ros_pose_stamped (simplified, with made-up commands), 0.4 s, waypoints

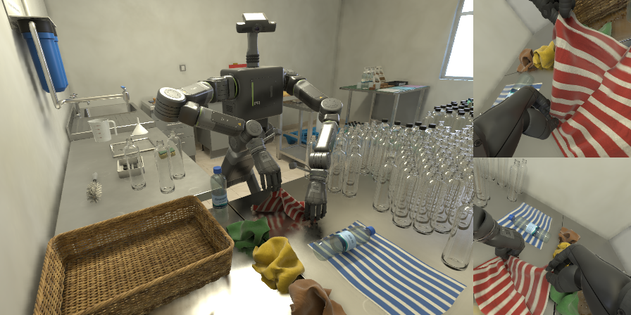R 423 -249 149, 8 13 -99, 97 -24 5, 0, tips 17 46 122, 21 58 126, 4 53 125, -12 49 121, -27 51 109. L 505 -141 15, 2 -3 -100, -56 83 -3, 0, tips 15 -40 123, 23 -50 126, 4 -50 125, -13 -47 122, -28 -49 109. Base. Camera 1023 -813 604, -77 52 -38, 57 82 -4
right_pose: {position: {x: 0.4228, y: -0.2495, z: 0.1490}, orientation: {x: -0.785, y: -0.615, z: -0.070, w: 0.026}}
right_gripper: {position: 0.0000}
right_thumb: {thumb_x: 0.0166, thumb_y: 0.0462, thumb_z: 0.1223}
right_index: {index_x: 0.0214, index_y: 0.0581, index_z: 0.1264}
right_middle: {middle_x: 0.0042, middle_y: 0.0533, middle_z: 0.1248}
right_ring: {ring_x: -0.0120, ring_y: 0.0488, ring_z: 0.1212}
right_little: {little_x: -0.0270, little_y: 0.0508, little_z: 0.1094}
left_pose: {position: {x: 0.5048, y: -0.1410, z: 0.0146}, orientation: {x: -0.295, y: 0.955, z: -0.017, w: 0.004}}
left_gripper: {position: 0.0000}
left_thumb: {thumb_x: 0.0150, thumb_y: -0.0398, thumb_z: 0.1226}
left_index: {index_x: 0.0230, index_y: -0.0504, index_z: 0.1257}
left_middle: {middle_x: 0.0038, middle_y: -0.0498, middle_z: 0.1250}
left_ring: {ring_x: -0.0130, ring_y: -0.0474, ring_z: 0.1220}
left_little: {little_x: -0.0278, little_y: -0.0485, little_z: 0.1087}
base: {forward: 0.0000, left: 0.0000, turn_left: 0.000}

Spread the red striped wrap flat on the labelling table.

right_pose: {position: {x: 0.4234, y: -0.2497, z: 0.1523}, orientation: {x: -0.785, y: -0.615, z: -0.070, w: 0.026}}
right_thumb: {thumb_x: 0.0164, thumb_y: 0.0525, thumb_z: 0.1200}
right_index: {index_x: 0.0203, index_y: 0.0472, index_z: 0.1225}
right_middle: {middle_x: 0.0045, middle_y: 0.0511, middle_z: 0.1237}
right_ring: {ring_x: -0.0120, ring_y: 0.0487, ring_z: 0.1212}
right_little: {little_x: -0.0271, little_y: 0.0507, little_z: 0.1094}
left_pose: {position: {x: 0.5042, y: -0.1338, z: 0.0324}, orientation: {x: -0.318, y: 0.948, z: -0.014, w: 0.003}}
left_thumb: {thumb_x: 0.0181, thumb_y: -0.0624, thumb_z: 0.1128}
left_index: {index_x: 0.0192, index_y: -0.0331, index_z: 0.1179}
left_middle: {middle_x: 0.0050, middle_y: -0.0408, middle_z: 0.1211}
left_ring: {ring_x: -0.0130, ring_y: -0.0479, ring_z: 0.1220}
left_little: {little_x: -0.0277, little_y: -0.0492, little_z: 0.1092}
base: {forward: -0.0001, left: 0.0001, turn_left: 0.000}
